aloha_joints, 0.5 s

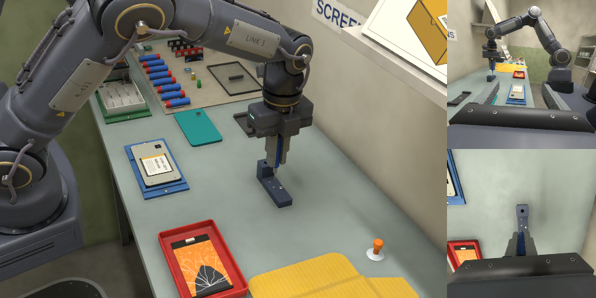R joints 23 30 15 89 -31 63 -75, 493 -337 87, 0 0 -100, 98 -17 0, 12. L joints 20 37 2 110 53 89 -148, 371 100 164, -20 -98 0, -98 20 0, 94. Torso joints 499. Base. Camera -14 -908 640, 46 68 -58, 83 -55 1
[0.355, 0.652, 0.030, 1.913, 0.924, 1.546, -2.576, 0.85, 0.393, 0.516, 0.266, 1.548, -0.537, 1.092, -1.310, 0.11, 0.499, 0.000, 0.000, 0.000]

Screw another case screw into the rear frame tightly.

[0.355, 0.652, 0.030, 1.914, 0.924, 1.546, -2.576, 0.85, 0.490, 0.549, 0.399, 1.556, -0.622, 1.100, -2.008, 0.00, 0.499, 0.000, 0.000, 0.000]
